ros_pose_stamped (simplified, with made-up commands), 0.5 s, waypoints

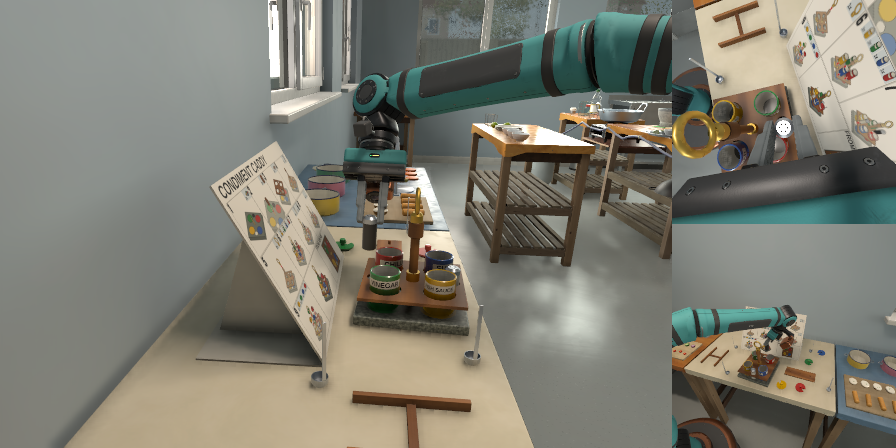R 610 -221 162, -1 50 -87, 100 4 1, 25. Camera 503 576 408, 20 -93 -31, -98 -21 1
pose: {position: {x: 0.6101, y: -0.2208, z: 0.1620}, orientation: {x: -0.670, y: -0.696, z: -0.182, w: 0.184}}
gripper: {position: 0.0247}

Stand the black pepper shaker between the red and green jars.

pose: {position: {x: 0.5971, y: -0.2100, z: 0.1268}, orientation: {x: -0.645, y: -0.719, z: -0.175, w: 0.191}}
gripper: {position: 0.0003}
